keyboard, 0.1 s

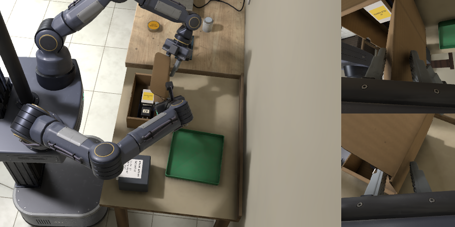R 37 1371 929, -26 71 66, 91 -5 41, 37. L 53 1369 1084, -39 71 -59, 81 -4 -58, 37. Base. Camera 1530, 4 84 54, 100 -5 0

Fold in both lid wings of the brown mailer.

R> w1 x1 L> x1
